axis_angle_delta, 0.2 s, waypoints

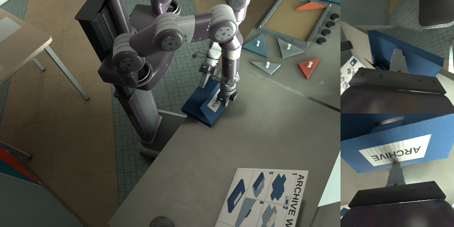R 404 -49 58, 0 0 -100, 33 94 0, 0. L 269 42 50, -17 -62 -77, 29 71 -64, 0. Base. Camera 421 -655 1029, -24 44 -87, 95 30 -11

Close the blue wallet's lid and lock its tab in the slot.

right position: 0.1 0.0 -0.5; rotation: 0.66 -0.61 0.43 0.1
left position: 0.1 0.0 -0.2; rotation: 0.56 -0.35 0.75 0.3; gripper: 0.0
base: 0.0 0.0 0.0
